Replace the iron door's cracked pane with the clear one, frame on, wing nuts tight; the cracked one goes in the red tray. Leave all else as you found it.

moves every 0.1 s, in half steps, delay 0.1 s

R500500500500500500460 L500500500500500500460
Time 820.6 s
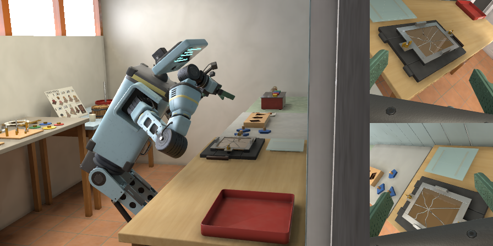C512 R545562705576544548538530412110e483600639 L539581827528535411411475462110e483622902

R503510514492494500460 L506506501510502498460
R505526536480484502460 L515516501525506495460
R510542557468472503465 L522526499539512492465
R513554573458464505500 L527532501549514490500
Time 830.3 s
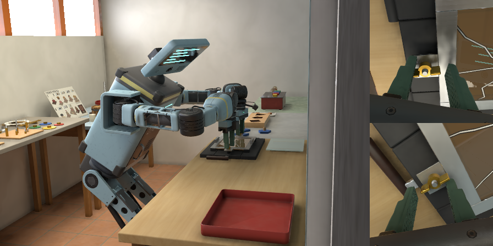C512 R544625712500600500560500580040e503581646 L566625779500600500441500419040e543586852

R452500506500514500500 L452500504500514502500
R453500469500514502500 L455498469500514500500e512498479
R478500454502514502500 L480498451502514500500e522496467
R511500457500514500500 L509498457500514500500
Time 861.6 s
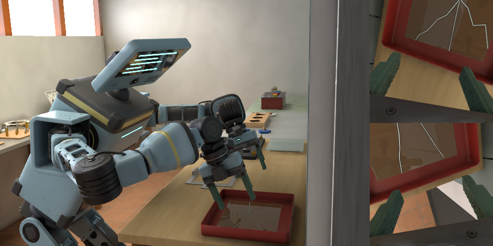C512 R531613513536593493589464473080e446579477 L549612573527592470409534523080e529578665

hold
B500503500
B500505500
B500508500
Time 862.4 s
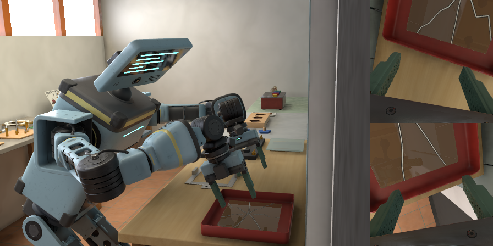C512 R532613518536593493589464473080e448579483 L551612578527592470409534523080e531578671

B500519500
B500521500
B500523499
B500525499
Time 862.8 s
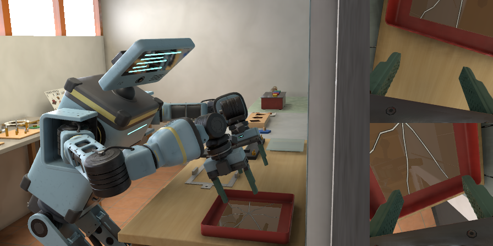C512 R535613526536593493589464473080e450579492 L553612586527592470409534523080e534577680

B500527500
B500528500
B500530500
B500532500
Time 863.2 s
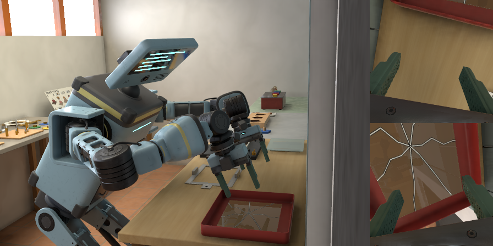C512 R538613538536593493589464473080e454579503 L557612598527592470409534524080e538577691

B500533500
B500535499
B500536499
B500537500
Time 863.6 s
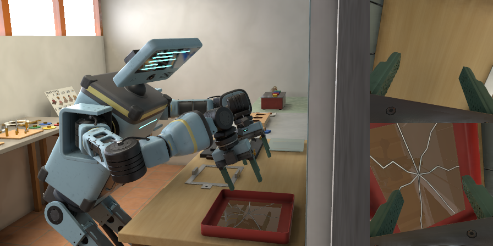C512 R543613551536593493589464472080e458579518 L562612611527592470409534524080e543578705

B500538500
B500538500
B500539500
B501540500
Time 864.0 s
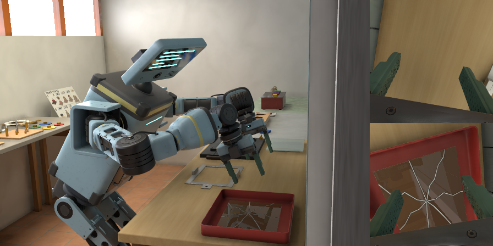C512 R548613567536593493589464472080e464579534 L567612627527592470409534524080e548578721

B501540499
B500540499
B500540500
B500540500
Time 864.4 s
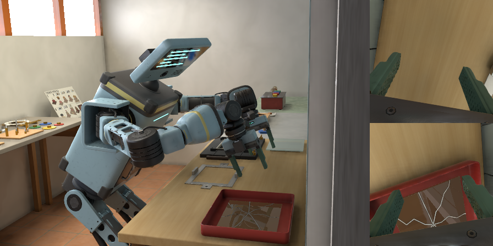C512 R553613584536593493589464472080e469579550 L572612644526592470409534524080e554578738

B500540500
B500540499
B500539499
B500539500
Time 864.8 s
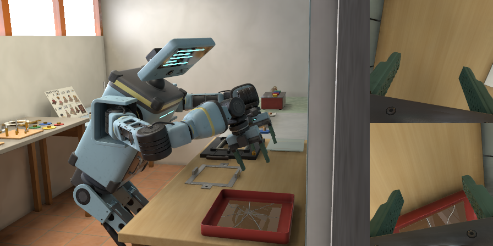C512 R559613600536593493589464472080e474579567 L578612660526592470409534524080e559578754

B500538500
B500537500
B500536500
B500535500
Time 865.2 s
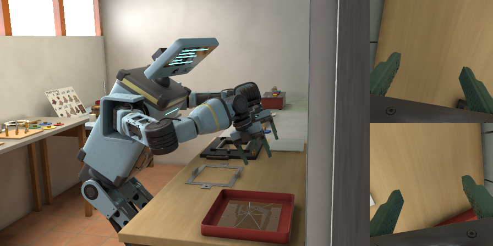C512 R564613616536593493589464472080e479579582 L583612676526592470409534524080e564578770

B500533499
B500532499
B500531500
B500529500
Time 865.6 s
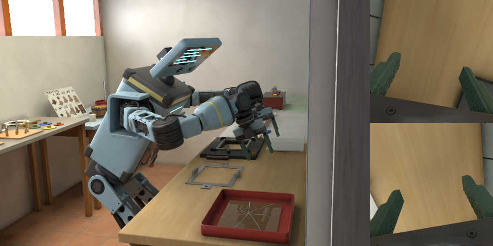C512 R568613629536593493589464472080e484579595 L587612689526592470409534524080e569578783

B500527500
B500525500
B500523500
B500521500
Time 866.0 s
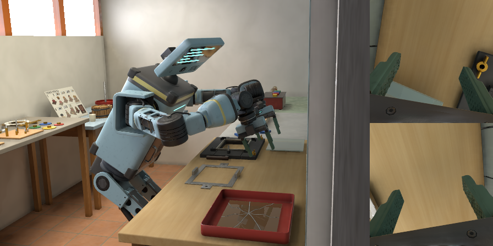C512 R572613640536593493589464472080e487579606 L591612700526592470409534524080e572578793

B500520500
B500518499
B500515499
B500512500
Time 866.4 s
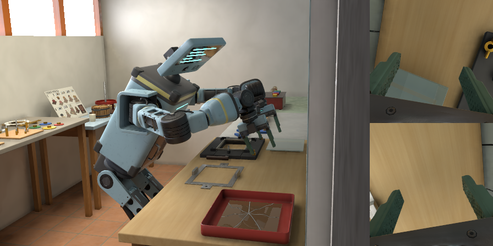C512 R574613648536593493589464472080e489579613 L593612708526592470409534524080e575578801

B500510500
B500508500
B500506500
B500504500
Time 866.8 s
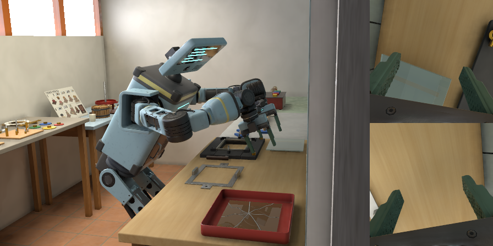C512 R575613652536593493589464472080e491579617 L595612712526592470409534524080e576578804

hold
hold
R516500525502500500500 L515500523504500499500
R534502554 L531502551506498499500
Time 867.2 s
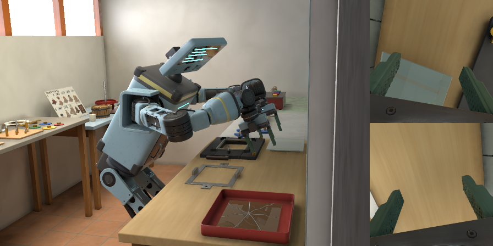C512 R576613653536593493589464472080e492579618 L595612713526592470409534525080e576577806

R550502582504500499500 L544504575508498498500
R556502592506498499500 L551504585510498498500
R559502596506498501500 L553504589510498500500
R559504596507500503500 L554506591511500504500
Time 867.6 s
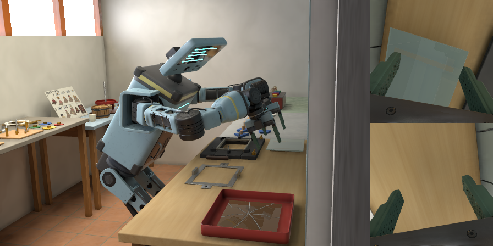C512 R587614670536593496589464471080e508580629 L605612729528593477409534525080e576577818

R557510598508498507500 L554510591510500508500
R555512597509498512500 L551512589507500513500
R553516597512498518500 L549516588504500520500
R553518595514498519500 L547518586503502524500
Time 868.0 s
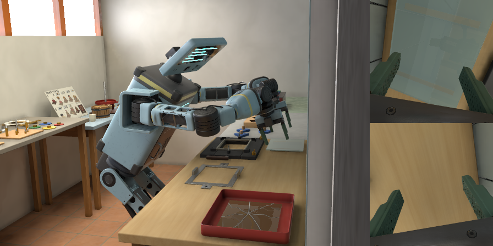C512 R599616691529596502592473470080e524580648 L617614748521596482407525527080e574578828

R546516584512498520500 L541518577503502522500
R540514573512498520500 L534516566500502520500
R536514564510498518500 L530514557500502520500
R529512551509498514500 L524510546501500516500
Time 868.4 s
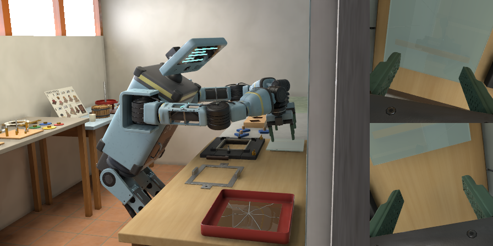C512 R609619709513598512595491470080e534578671 L625618764504598483405509529080e574579831

R523510542506500511500 L520508535500500512500
R516508529504500507500 L514506526502500508500
R510504516503500504500 L507502515501500504500
L501500504
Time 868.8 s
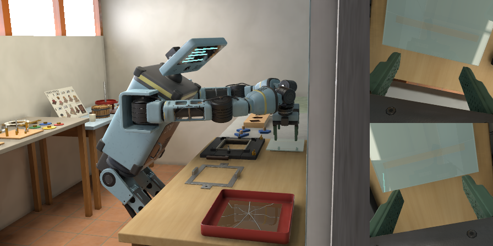C512 R613621718505599516596500471080e536575687 L629620771495598483404500530080e574579830

hold
hold
R491522488 L501524504
R483542477 L500546508502502500500
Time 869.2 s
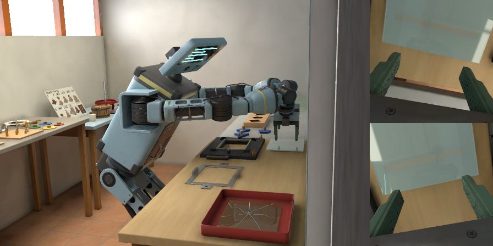C512 R613621718505598517596500470080e536577685 L629620771495598483405500530080e574580830

R482552473500498500500 L499556506
R486548481 L499548504
R492542489 L499540504
R497532496 L499530504
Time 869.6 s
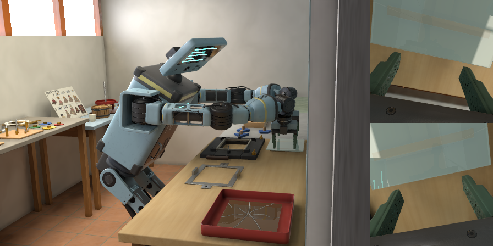C512 R610632713505598517596500471080e534584675 L629631772495599484405500531080e573585831

R500518500 L500518502
hold
hold
hold
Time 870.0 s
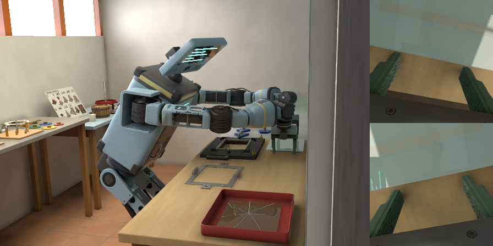C512 R609635713505598517596500471080e534585676 L629634773495599484405500530080e573586832

hold
R504500509 L498500492
R506500519 L495500485
R507500523 L494500483
R505498523 L494498479
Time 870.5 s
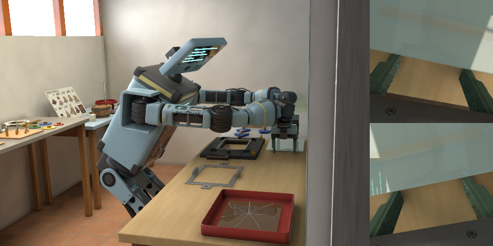C512 R610635714505599516596500471080e535585679 L629634772495599485405500530080e573586831

R505490525502500498500 L493490477
R505478525 L493478477
R503458524 L493460475494502501500
R501444524 L491444475
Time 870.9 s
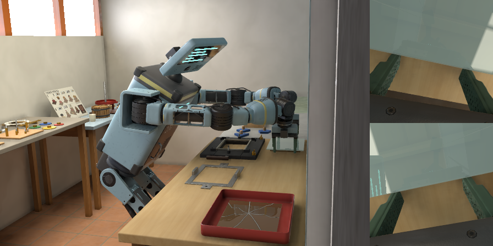C512 R611633715504599514596500471080e535582680 L629632772496599487405500530080e574584830

R503436524 L491436475
R503440526 L491440477
R503460526 L493462477
L491484475
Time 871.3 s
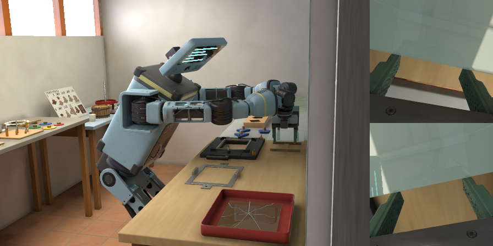C512 R611622715504599513596500471080e536576681 L629620772496599487405500530080e574579830

R503494524
hold
R499494525 L489494476
R479496527 L466494474
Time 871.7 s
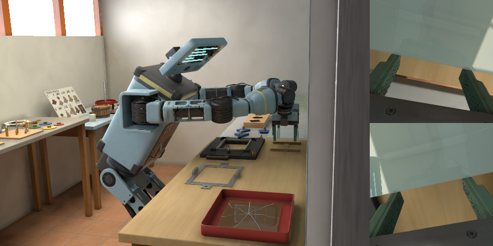C512 R610621714504599513596500471080e536576681 L629620772496599487405500530080e574579830

R455496530 L442496475
R435494530 L423496473e487502544
R421494533 L409494474e483506546
R411496533 L399494474491502504500e481510547
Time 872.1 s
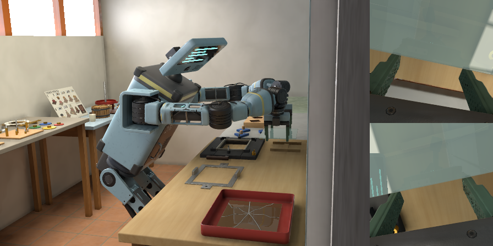C512 R597621715505599512596499471080e532581665 L616620773497599488405501530080e571580840

R399496535510500498500 L388496474e481508545
R391496535 L380498474
R389496535510500498500 L376496475489502504500
R387498536 L374498473
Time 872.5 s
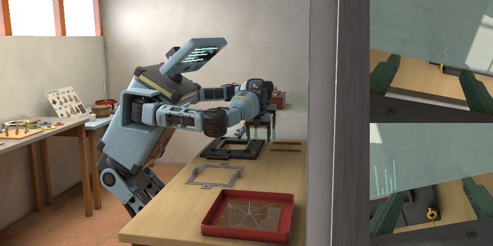C512 R575621716505599512596499470080e525585650 L594620774497599488405501530080e566581851

R387498536 L374500473
R395500536 L380500474
R414500536 L398500472
R436498536 L422500471e497498505
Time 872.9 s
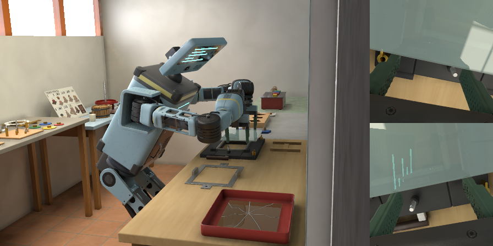C512 R553622717505599511595499470080e519588642 L572621775498599489405501531080e563582857

R468498533 L453498469487502507500
hold
R505496532
hold
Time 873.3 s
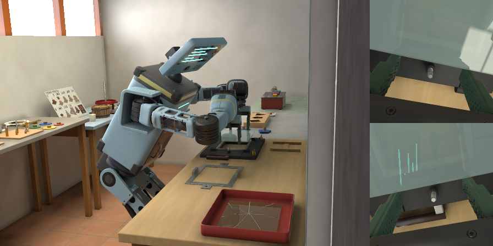C512 R548622717504599511595500470080e518589641 L567621775496599489405500531080e562581857

R505498534 L488500470
R505514534511498496500 L486514470
R505528532 L484530471486498503500
R505530532 L484534471
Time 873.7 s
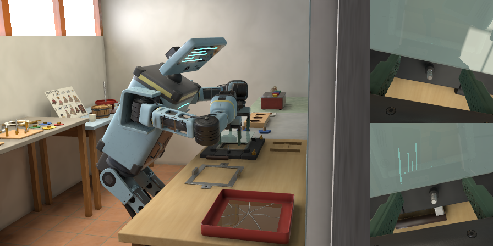C512 R548626717503599510596500470080e518590641 L567624776496599489405500531080e562582858

R505524532513498495500 L488528470
R505512532 L488514470
R505502532
hold
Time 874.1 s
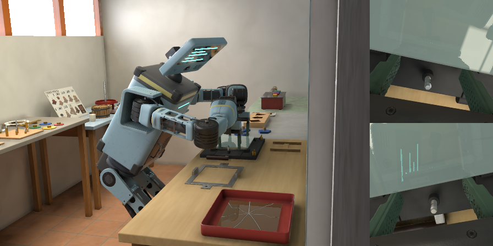C512 R548630717503599510596500471080e517593641 L566629776497599489405500530080e561584858

hold
R505498532 L489500468
R506502529 L489504468
R507510531 L489510468
R505514532 L489514468
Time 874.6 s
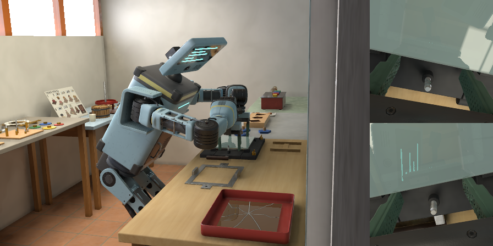C512 R548631717503599510596500471080e517593641 L566630776497599489405500530080e561585858

R505508532 L489510468
hold
hold
R502502520 L492504481
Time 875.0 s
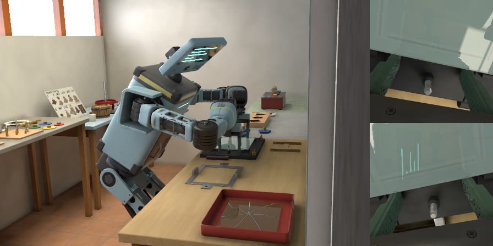C512 R548632717504599511596500471080e516594641 L566631776497599489405500530080e561585858

R500502508 L495504495
R496502499 L499504504
R494500491 L500500510
R498486490 L502486510
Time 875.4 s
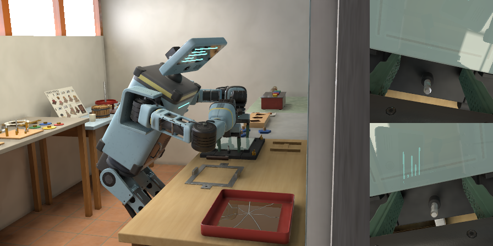C512 R547632716505599515596500471080e514595638 L566631777495599484405500530080e558586862

R499470496 L503470504
R500456498 L502456502
R500448500 L500448500
R500450500 L500448498
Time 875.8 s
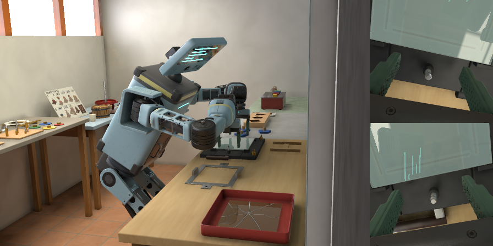C512 R547624716505599516596500471080e515591638 L567622777495598483405501530080e559583862

R500458500 L500458500
R500476500 L500476500
hold
R500500500
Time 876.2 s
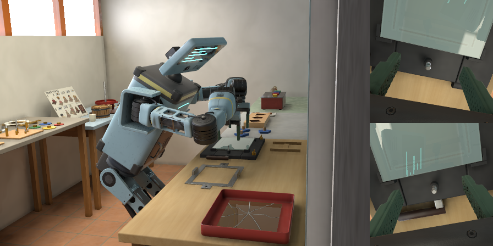C512 R547618716505599516596500471080e516588638 L566617777495599483405500530080e559580861

hold
R499500494500500500470 L499500496500500500470e502496500
R492498471497500496500 L495498475500500498500e515492483
R484496444492500493500 L487496448496500493500
R479494417488502490500 L480494423496500489500
